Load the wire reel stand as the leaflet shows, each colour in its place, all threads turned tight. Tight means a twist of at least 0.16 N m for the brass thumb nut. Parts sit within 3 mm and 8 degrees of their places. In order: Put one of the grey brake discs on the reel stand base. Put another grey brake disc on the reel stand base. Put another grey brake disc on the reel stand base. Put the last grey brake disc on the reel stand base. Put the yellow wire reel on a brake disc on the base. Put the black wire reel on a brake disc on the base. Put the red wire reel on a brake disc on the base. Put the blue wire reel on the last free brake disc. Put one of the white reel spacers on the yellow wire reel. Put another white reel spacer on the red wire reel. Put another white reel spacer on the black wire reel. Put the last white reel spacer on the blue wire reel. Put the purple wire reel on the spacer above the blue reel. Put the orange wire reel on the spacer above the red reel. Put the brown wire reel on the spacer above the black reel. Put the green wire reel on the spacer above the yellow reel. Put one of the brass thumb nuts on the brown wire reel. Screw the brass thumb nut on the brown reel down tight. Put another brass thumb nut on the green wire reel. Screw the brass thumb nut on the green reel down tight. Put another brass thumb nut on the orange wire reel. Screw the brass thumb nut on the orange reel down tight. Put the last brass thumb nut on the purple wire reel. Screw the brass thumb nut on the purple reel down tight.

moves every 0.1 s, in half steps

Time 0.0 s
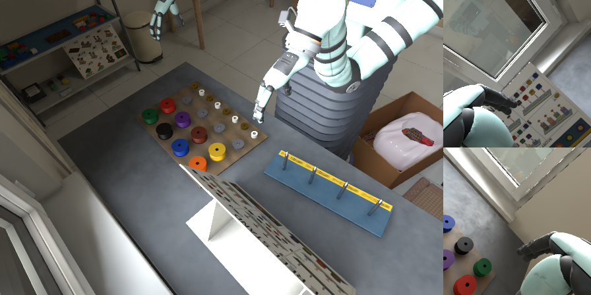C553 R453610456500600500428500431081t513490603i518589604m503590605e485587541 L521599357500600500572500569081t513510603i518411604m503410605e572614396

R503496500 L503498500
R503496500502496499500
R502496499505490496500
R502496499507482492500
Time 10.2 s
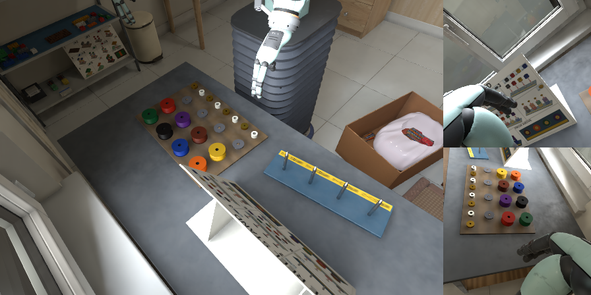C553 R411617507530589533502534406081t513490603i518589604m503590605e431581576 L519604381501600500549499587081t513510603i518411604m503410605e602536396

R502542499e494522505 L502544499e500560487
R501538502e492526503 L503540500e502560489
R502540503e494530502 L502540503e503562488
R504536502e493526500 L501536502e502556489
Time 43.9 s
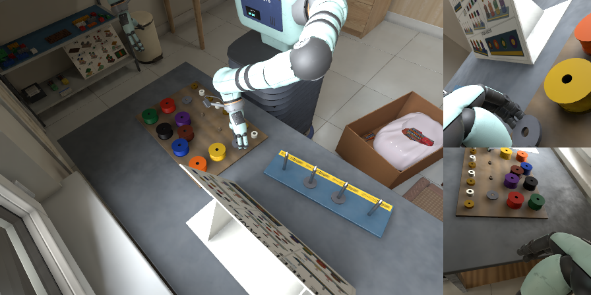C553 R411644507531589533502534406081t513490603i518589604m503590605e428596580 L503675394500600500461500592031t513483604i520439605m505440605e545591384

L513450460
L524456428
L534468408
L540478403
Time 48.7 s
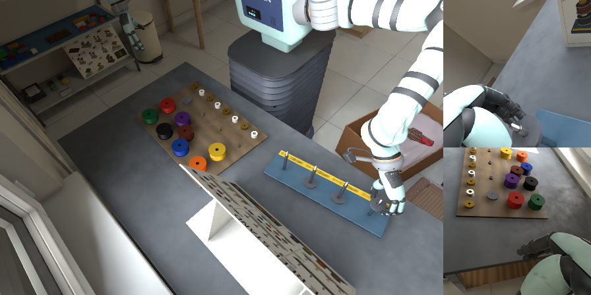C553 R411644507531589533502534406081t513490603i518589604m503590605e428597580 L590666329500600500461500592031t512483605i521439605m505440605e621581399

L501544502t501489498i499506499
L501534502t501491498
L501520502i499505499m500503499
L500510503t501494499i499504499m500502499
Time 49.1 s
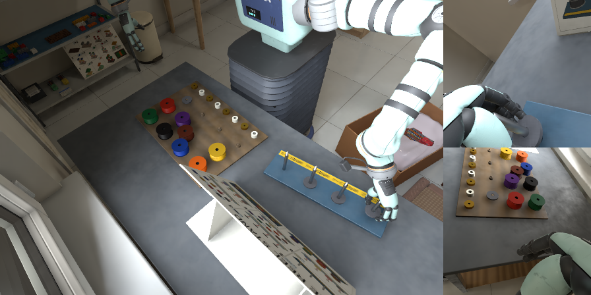C553 R411644507531589533502534406081t513490603i518589604m503590605e428597580 L590674329500600500461500592031t512483604i521439605m505440605e618582396

L500504503t500498500i500501500m500501500
Lt500501500i500499500m500499500
Lt500501500i500499500
Lt500501500i500498500m500498500
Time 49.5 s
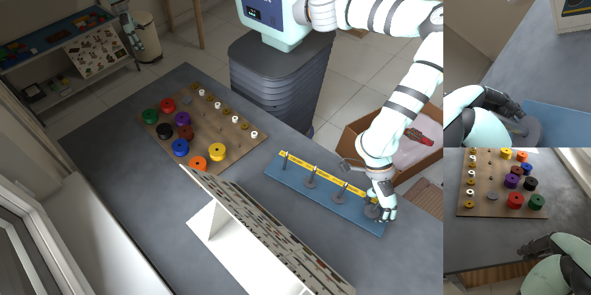C553 R411644507531589533502534406081t513490603i518589604m503590605e428597580 L590675329500600500461500592034t512485605i521438605m505439605e617583395

Lt500502500i500497500m500497500
Lt500505500i500495500m500494500
Lt501507500i500493500m500492500
hold
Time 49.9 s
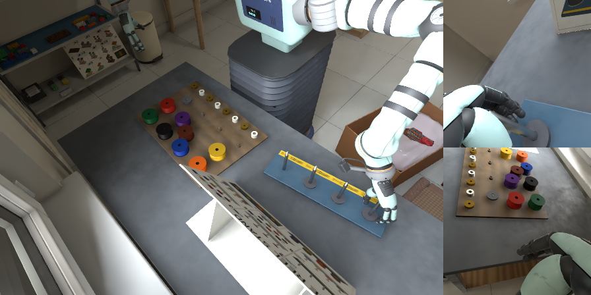C553 R411644507531589533502534406081t513490603i518589604m503590605e428597580 L590675329500600500461500592043t512489605i521433605m505433605e617583395

Li499497500m500496500
hold
hold
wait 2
L501474502500502500500
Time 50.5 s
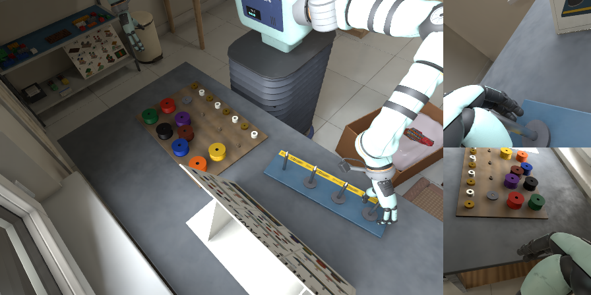C553 R411644507531589533502534406081t513490603i518589604m503590605e428597580 L590675329500600500461500592050t513492605i520430605m505429605e617583395

L501446502500504500500
L501420502500504500500
L499404506500506500500
L485408516500506500500
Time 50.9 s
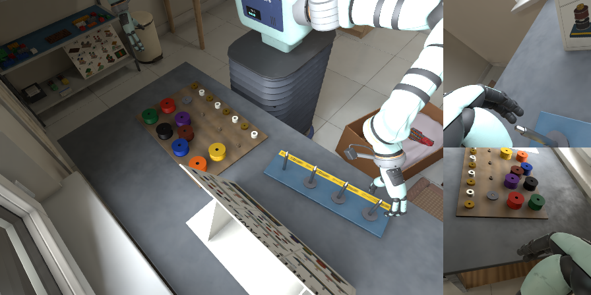C553 R411644507531589533502534406081t513490603i518589604m503590605e428597580 L590659329500600500465500594050t513492605i520430605m505429605e624580403

L466428528500506500500
L437464532500506500500
L414494532500506500500
L403508520500506500500
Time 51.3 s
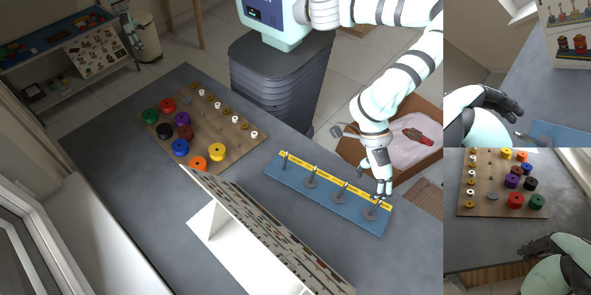C553 R411644507531589533502534406081t513490603i518589604m503590605e428597579 L577651336500600499469501595050t513492605i520430605m505429605e624579403

L398512511500506500500
L397510512501506502500
L399508515501506502500e427502449
L400506520500506500500
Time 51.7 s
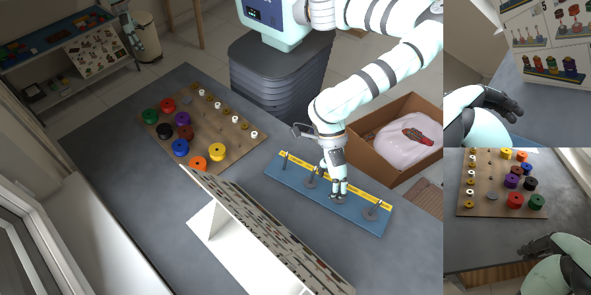C553 R411644506531589533502534406081t513490603i518589604m503590605e428596580 L554654339500600500473500596050t513492605i520430605m505429605e611580392

L399504525500506500500
L401506531500506500500
L403506534500506500500
L404504539500506503500
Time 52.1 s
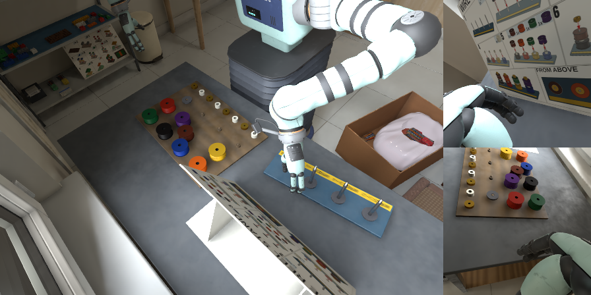C553 R411644507531589533502534406081t513490603i518589604m503590605e428596580 L532656345501600500477500597050t513492605i520430605m505429605e593581384

L408504544500506503500e416504480
L411504548500506500500e412500486
L412504553500506500500
L413504557501506502500
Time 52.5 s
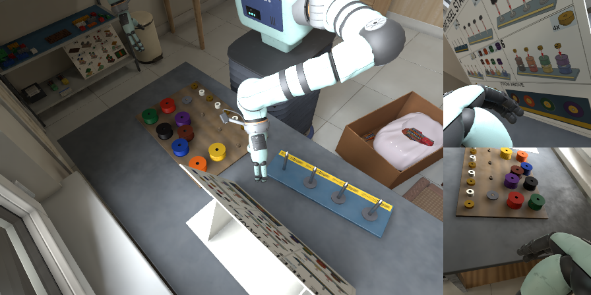C553 R411644507531589533502534406081t513490603i518589604m503590605e428596580 L511657356500600500482500598050t513492605i520430605m505429605e575581381

L418506561501506502500
L422504566500506500500
L425504570500506500500
L428504574501506502500
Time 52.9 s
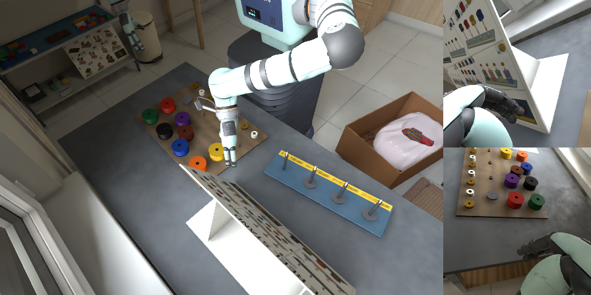C553 R411644507531589533502534406081t513490603i518589604m503590605e428596580 L493659371501600500486500599050t513492605i520430605m505429605e556583382

L432504576501506502500
L437504579500506500500
L439506583500506500500
L443506585501506502500
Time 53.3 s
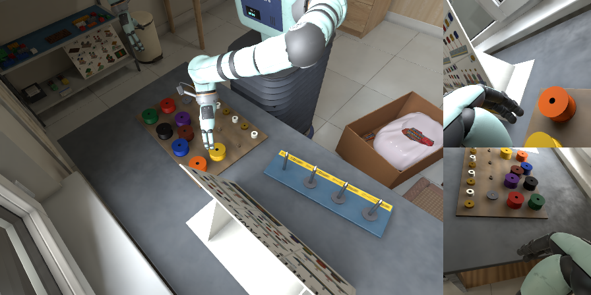C553 R411644507531589533502534406081t513490603i518589604m503590605e428596580 L478661388501600500490500600050t513492605i520430605m505429605e538584388

L448504588501506502500
L454504592501506502500
L458506594501506502500e436518545
L463506595500506500500e439522548
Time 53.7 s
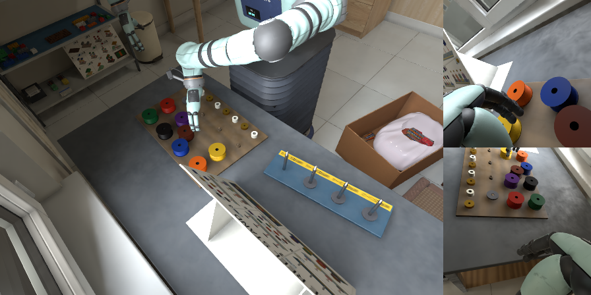C553 R411644507531589533502534406081t513490603i518589604m503590605e428596580 L467663409500600500495500600050t513492605i520430605m505429605e523586398

L467506597500506500500
L471508599501506502500
L477508599501506502500
L481508602501506502500
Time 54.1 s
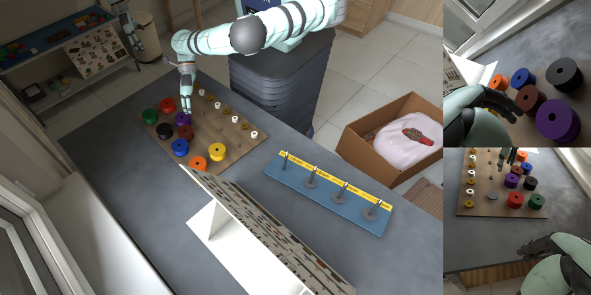C553 R411644507531589533502534406081t513490603i518589604m503590605e428596580 L460665431500600500499500600050t513492605i520430605m505429605e511589411

L483510598501506502500
L484514582500506500500
L485516564500506500500
L489518538501506502500
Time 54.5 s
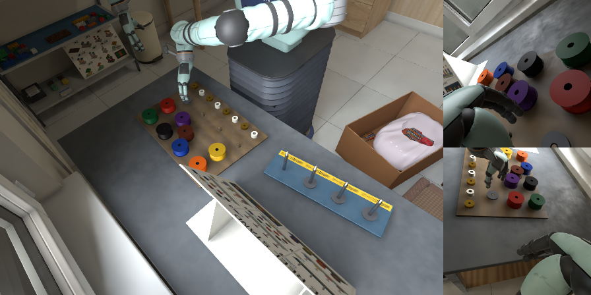C553 R411644507531589533502534406081t513490603i518589604m503590605e428596580 L456669450501600499504501600050t513492605i520430605m505429605e503593425

L496518518e494526512
L499510506e498520504
hold
hold
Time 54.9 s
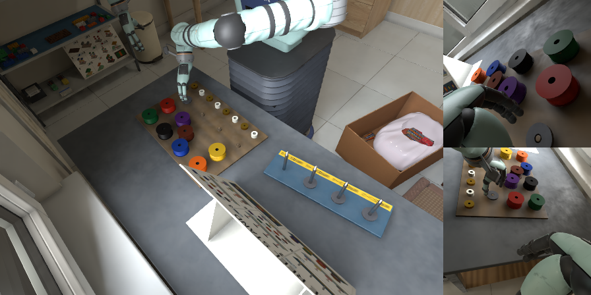C553 R411644507531589533502534406081t513490603i518589604m503590605e428596580 L455671452500600500505500600050t513492605i520430605m505429605e502596427

hold
hold
L504496499
L506496498
hold
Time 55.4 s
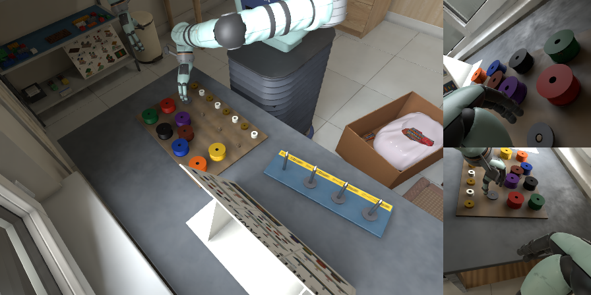C553 R411644507531589533502534406081t513490603i518589604m503590605e428596580 L455671452500600500505500600050t513492605i520430605m505429605e502596426

hold
L503498500
hold
L502506499
L500520500
L500526500
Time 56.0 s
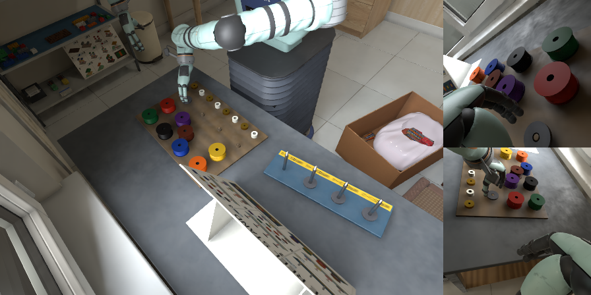C553 R411644507531589533502534406081t513490603i518589604m503590605e428596580 L455674452500600500505500600050t513492605i520430605m505429605e502598427

L502524499
L504518499
L503508500
L503502500
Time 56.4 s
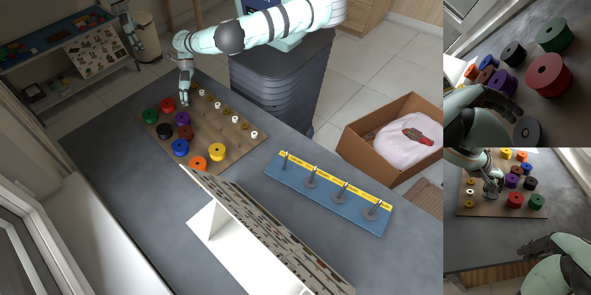C553 R411644507531589533502534406081t513490603i518589604m503590605e428596580 L455678452500600500505500600050t513492605i520430605m505429605e502601428

L503500500
hold
hold
Lt500494500i500505500m500506500
Lt500489500i500511500m500511500
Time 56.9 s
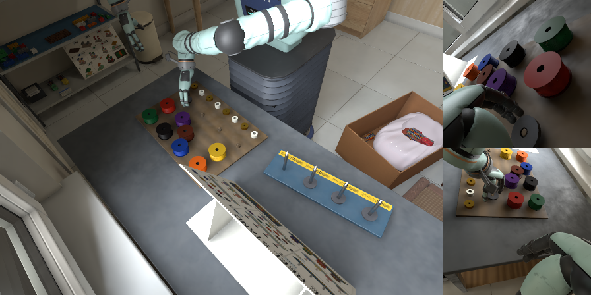C553 R411644507531589533502534406081t513490603i518589604m503590605e428596580 L455679452500600500505500600048t513491605i520431605m505430605e501601428

Lt500495500i500502500m500502500
Lt500499500i500501500m500501500
Li500501500m500503500
Lt500495499i500505499m500504499
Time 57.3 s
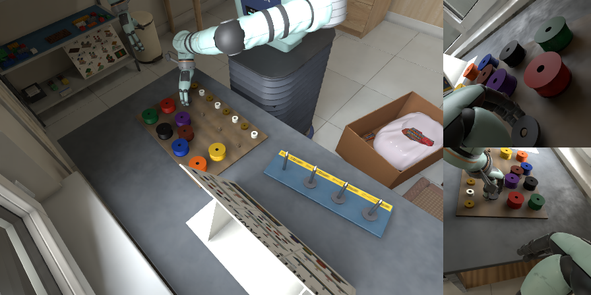C553 R411644507531589533502534406081t513490603i518589604m503590605e428596580 L455679452500600500505500600037t513486605i520436606m505437605e502601428

Lt501490498i500507499m500506499
Lt500500499i500501500m501500500
Lt500496500i500502500m500502500
Lt500491499i499505499m500505499
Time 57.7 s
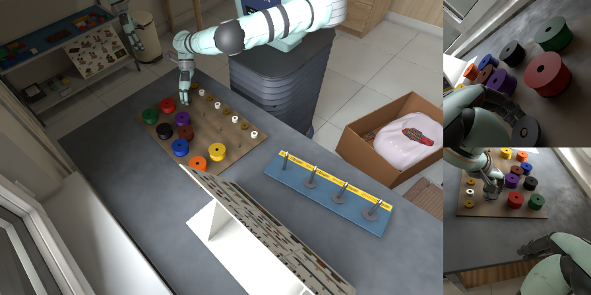C553 R411644507531589533502534406081t513490603i518589604m503590605e428596580 L455679452500600500505500600034t513485604i520437605m505438605e502601428

Lt501486498i499507499m500507498
Lm500506498
Lt501491499i500506499m500504499
hold
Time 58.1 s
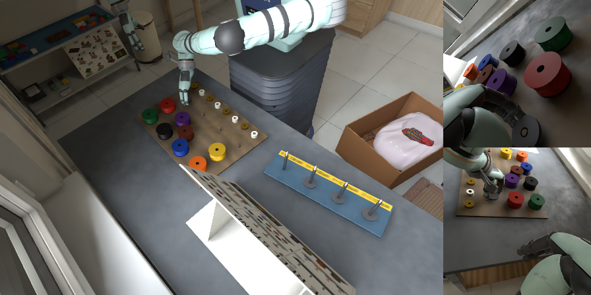C553 R411644507531589533502534406081t513490603i518589604m503590605e428596580 L455679452500600500505500600032t513484604i520438605m505440605e502601428

hold
L503474498500494500500i499505499
L507452490500486500500
L519448461500478500500
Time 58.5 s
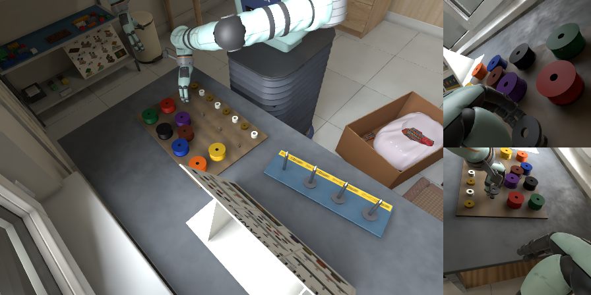C553 R411644507531589533502534406081t513490603i518589604m503590605e428596580 L456673450500600500498500600032t513484605i520438605m505440605e502598427

L530452430500476500500t501489498i499506499m500505499e527472445
L539462411500474500500t501487498e537478433
L546474404500474500500t501486497i499507499m500506498e542482432
L548478404499474498500e545482437
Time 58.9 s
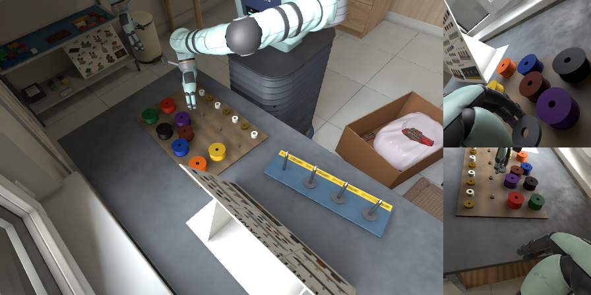C553 R411644507531589533502534406081t513490603i518589604m503590605e428596580 L464666430499600500479499598032t513483604i520438605m505440605e510592412

L551478407499474498500e549486439
L556480408499474498500
L560482410499474498500
L564480412500474500500
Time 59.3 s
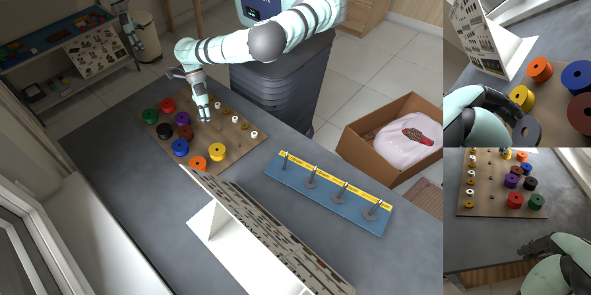C553 R411644507531589533502534406081t513490603i518589604m503590605e428596580 L476661410499600500460500592032t513483604i520438605m505440605e522588399

L568482417500474500500
L572482422499474498500
L576482424499474498500
L579484429499474498500e575492464
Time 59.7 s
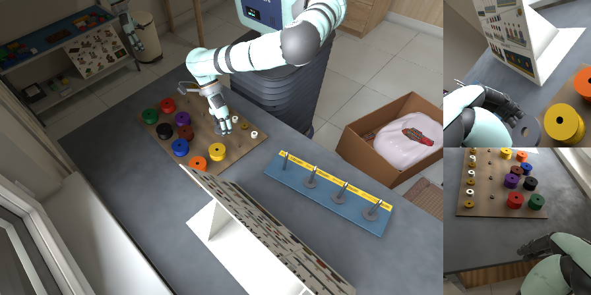C553 R411644507531589533502534406081t513490603i518589604m503590605e428596580 L491658392499600500442500582032t513483604i520438605m505440605e538583388

L583484434499474498500
L588482437500474500500
L591482442500476500500
L595482450500476497500
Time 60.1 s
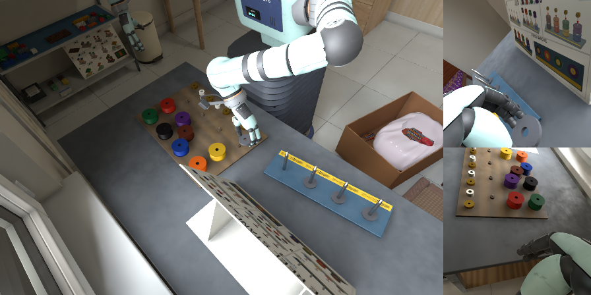C553 R411644507531589533502534406081t513490603i518589604m503590605e428596580 L510655379499600500428499569032t513483604i520438605m505440605e557581382

L597482456500474497500
L599482462499474498500
L595484467499474498500
L579496476500474500500
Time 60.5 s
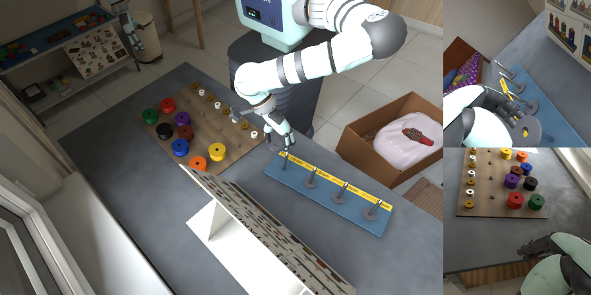C553 R411644507531589533502534406081t513490603i518589604m503590605e428596580 L531652370499600500415499553032t513483604i520438605m505440605e577578382

L559508486500476500500
L532514493500480497500t500489498i499507499m500505499
L512514499500486497500t500491498i499506499m500504499
L503508500
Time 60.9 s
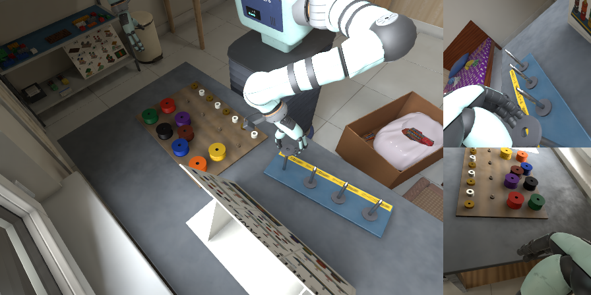C553 R411644507531589533502534406081t513490603i518589604m503590605e428596580 L537655369500600500409500542032t513484604i520438605m505440605e582580382

L501500502500498500500
Li499505499
hold
hold
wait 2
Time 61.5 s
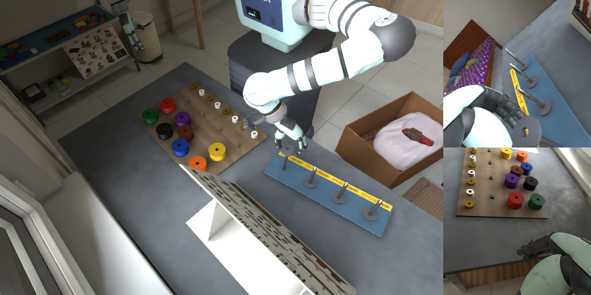C553 R411644507531589533502534406081t513490603i518589604m503590605e428596580 L537655369500600500409500541032t513484604i520438605m505440605e582580382

L500498500
hold
hold
hold
L504504502
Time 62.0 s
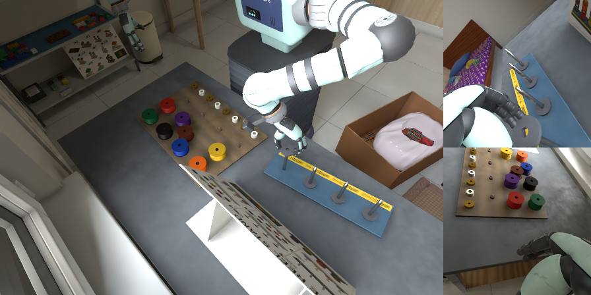C553 R411644507531589533502534406081t513490603i518589604m503590605e428596580 L537655369500600500409500541032t513484604i520438605m505440605e582580381

L505510504
L505516504
L504518502
L503516500
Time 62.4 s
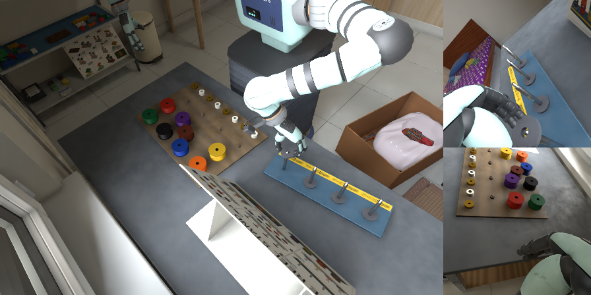C553 R411644507531589533502534406081t513490603i518589604m503590605e428596580 L537659369500600500409500541032t513484604i520438605m505440605e581582381

L500512500
hold
hold
hold
L503498500
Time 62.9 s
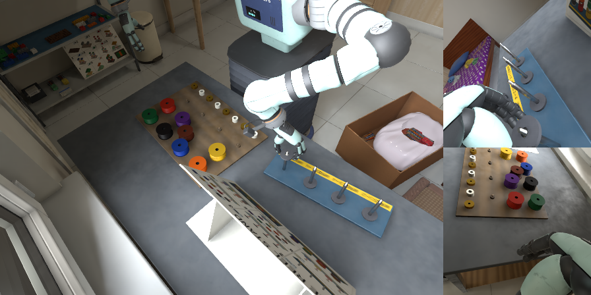C553 R411644507531589533502534406081t513490603i518589604m503590605e428596580 L537661369500600500409500541032t513484604i520438605m505440605e581583381

hold
L504498502
L504498502
L503498500
hold
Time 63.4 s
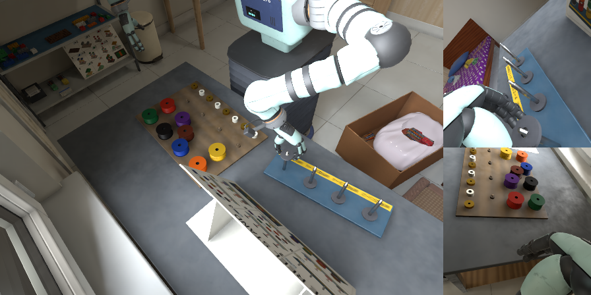C553 R411644507531589533502534406081t513490603i518589604m503590605e428596580 L537661369500600500409500541032t513484604i520438605m505440605e581583381

hold
L503508500
L503522500
L503538500
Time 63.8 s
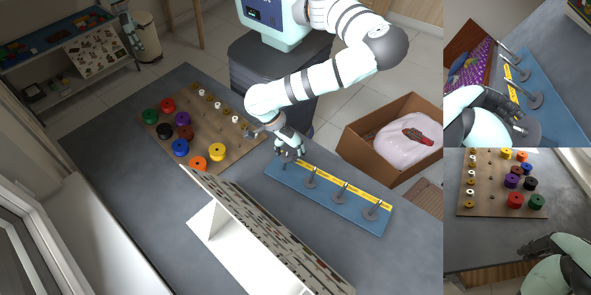C553 R411644507531589533502534406081t513490603i518589604m503590605e428596580 L537665369500600500409500541032t513484604i520438605m505440605e580584380

L503546500t501488498i500506499
L503544500t501487498i500507499m500505499
L501536502t501486498
L503522500498500501500
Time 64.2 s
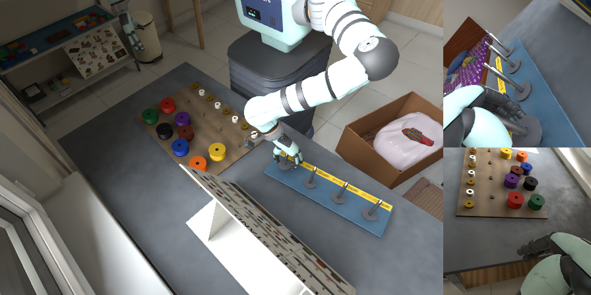C553 R411644507531589533502534406081t513490603i518589604m503590605e428596580 L537674369500600500409500541032t513484604i521439605m506440605e577590379

L503510500t501490498i499505499m500504499
L504504502t500497500i500502500m500501500
Lt500501500i500499500m500499500
Lt500501500i500498500m500498500
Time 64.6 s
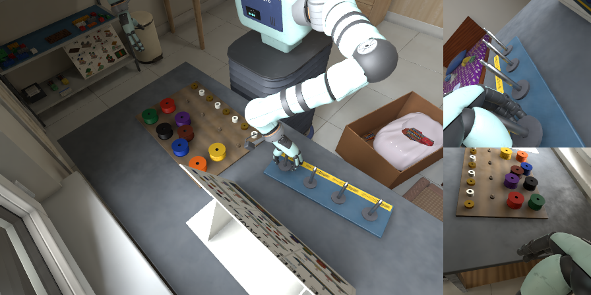C553 R411644507531589533502534406081t513490603i518589604m503590605e428596580 L538675369500600500409500541035t513486605i521438606m506439605e577591379

Lt500501500i500498500m500498500
Lt500502500i500497500m500497500
Lt500505500i500494500m500493500
L500498500t500507500i500493500m500492500
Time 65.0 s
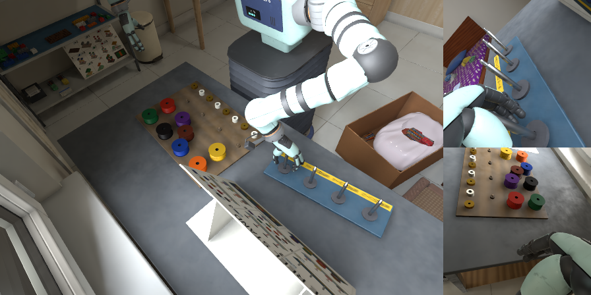C553 R411644507531589533502534406081t513490603i518589604m503590605e428596580 L538675369500600500409500541043t513489605i521433606m506434605e577591379

Lt500504500i499495500
hold
hold
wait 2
L503474500500508500500t500503500i500497500m500497500
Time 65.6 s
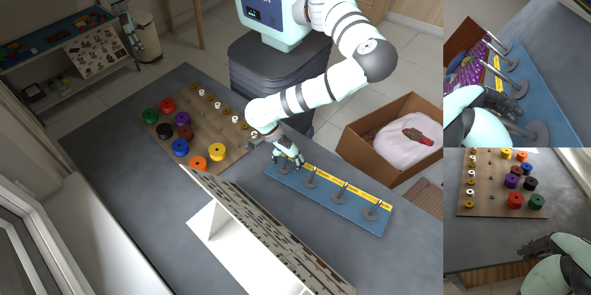C553 R411644507531589533502534406081t513490603i518589604m503590605e428596580 L537676369500600500409500541050t513492605i520430606m506430605e577591379

L500448500500516500500t500508500i500492500m500492500
L482432496500522500500m500492500
L459432488500526500500
L431458481500526500500
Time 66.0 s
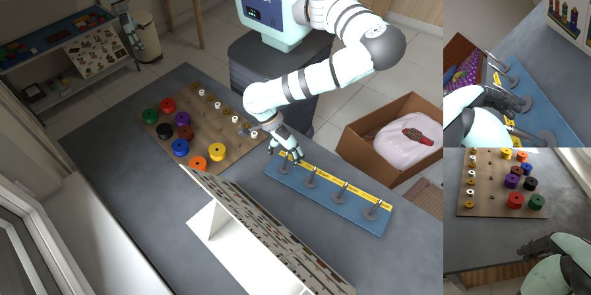C553 R411644507531589533502534406081t513490603i518589604m503590605e428596580 L533663368500600500417500556064t513499605i520422606m506422605e578583380

L407490479500526500500
L398504486500526500500
L396504500500528500500
L399504522498528501500
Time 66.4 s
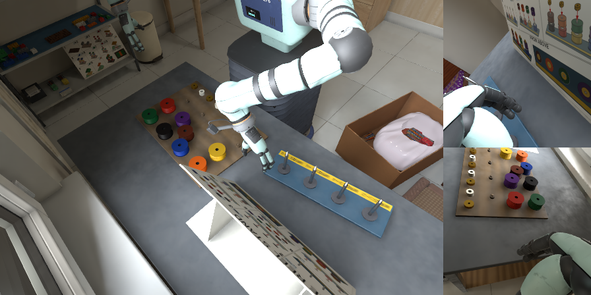C553 R411644506531589533502534406081t513490603i518589604m503590605e428596580 L511662365501600501430500571066t513500605i520422606m506421605e560584381

L407506542498528501500e421522514
L415506560500528503500
L425506570500526503500
L443510567500526503500
